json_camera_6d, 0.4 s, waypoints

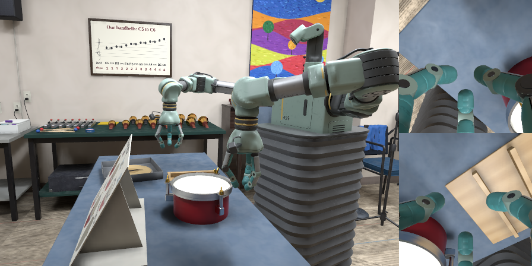R -131 49 1209, -2 98 18, 81 -9 59, 50, tips 0 -33 147, 29 16 146, -28 16 147. L 118 136 752, -2 98 18, -100 -2 -3, 21, tips 0 19 147, 16 -9 146, -17 -9 147. Base. Camera 462, 2 -98 -18
{"right": {"position": [-0.131, 0.049, 1.209], "rotation": [-0.592, -0.156, 0.791, 0.806, -0.090, 0.585], "gripper": 0.050, "thumb": [0.000, -0.033, 0.147], "index": [0.029, 0.016, 0.146], "middle": [-0.028, 0.016, 0.147]}, "left": {"position": [0.118, 0.136, 0.752], "rotation": [0.028, 0.179, -0.983, -0.999, -0.017, -0.032], "gripper": 0.021, "thumb": [0.000, 0.019, 0.147], "index": [0.016, -0.009, 0.146], "middle": [-0.017, -0.009, 0.147]}, "base": [0.000, 0.000, 0.000]}

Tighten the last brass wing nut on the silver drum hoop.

{"done": true}
